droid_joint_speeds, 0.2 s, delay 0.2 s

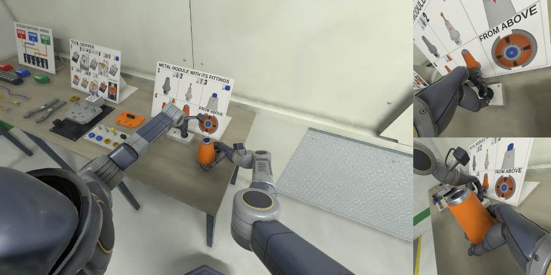R joints -45 61 104 34 -9 -64 -44, 519 209 67, -44 73 -53, 86 51 -1, 88, tips 18 -5 125, 24 100 124, 3 95 125, -12 91 122, -28 93 108. L joints 47 51 -68 60 25 -56 37, 631 371 55, -1 0 -100, -92 -39 0, 24, tips 15 -27 124, 24 -65 126, 6 -67 125, -10 -40 66, -22 -39 60. Torso joints 659. Base. Head 23 48. Camera 105 31 698, 62 26 -74, 39 -92 0

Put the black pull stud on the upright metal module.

[0.00, 0.00, 0.00, 0.00, 0.00, 0.00, 0.00, 0.24, 0.000, 0.000, 0.000, 0.000, 0.000, 0.000, 0.000, 0.000, 0.000, 0.000, 0.000, 0.000, 0.000, 0.000, 0.000, 0.00, 0.00, 0.00, 0.00, 0.00, 0.00, 0.00, 0.87, 0.000, -0.010, 0.000, 0.001, -0.012, -0.002, 0.000, 0.014, 0.000, 0.000, 0.000, 0.000, 0.000, 0.000, 0.000, 0.000, 0.000, 0.000, 0.00, 0.00, 0.00]
